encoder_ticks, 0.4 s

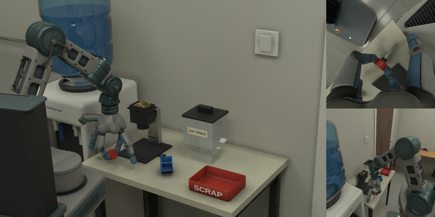R joints -73 105 20 120 -2 41 -15, 397 -7 823, 1 3 -100, 96 -26 0, 31, tips 0 -26 157, 98 0 156, 0 24 156, -97 0 156. Torso joints 535. Camera -1155 -788 1659, 87 33 -36, 34 -94 -4
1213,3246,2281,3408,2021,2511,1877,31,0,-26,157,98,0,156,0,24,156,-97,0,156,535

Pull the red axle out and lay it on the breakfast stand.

1219,3250,2307,3416,2021,2475,1868,17,0,-23,156,98,0,155,0,20,154,-97,0,156,535
